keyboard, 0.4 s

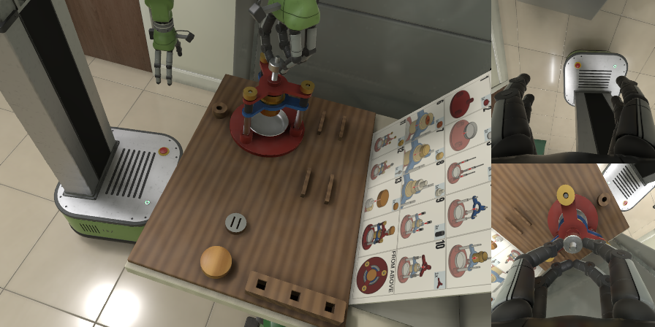R 103 461 584, 0 100 0, -57 0 82, 23, tips 19 -19 147, 18 20 147, -18 6 142, -18 -7 143. L -208 831 987, 0 100 0, -12 0 -99, 126, tips 18 74 147, 18 -74 147, -18 -74 147, -18 74 147. Base. Camera 1526, 5 81 58, 100 -6 0

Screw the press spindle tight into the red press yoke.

R> s16 e51 x15 thumb 0 -2 1 index 0 3 1 middle 0 4 2 ring 0 -3 1
